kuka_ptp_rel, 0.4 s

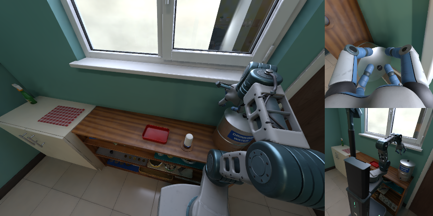R joints 20 -14 -30 114 18 63 48, 522 -147 390, 50 -19 -84, 21 -92 33, 51, tips 0 -35 158, 35 0 158, 0 35 158, -34 0 158. Torso joints 590. Base. Camera 23 173 768, 73 8 -67, 11 -99 0

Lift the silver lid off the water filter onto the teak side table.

PTP_REL {A1 13.82, A2 0.96, A3 11.31, A4 -7.73, A5 -12.64, A6 3.76, A7 -2.87}
GRIP(50.5)
